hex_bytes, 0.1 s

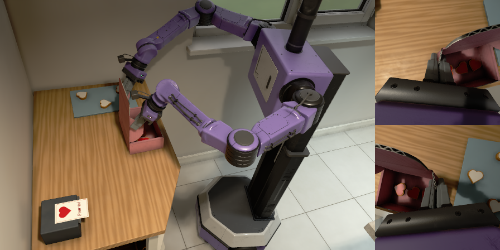R -187 808 1034, -42 83 -36, -68 -2 74, 7. L -115 806 835, -55 83 0, 3 2 100, 6. Base. Camera 971, 7 68 73, 99 -11 0

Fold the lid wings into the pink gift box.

7FB7EC7FE7828268A6F567F88157FB87981A738F4F800800800
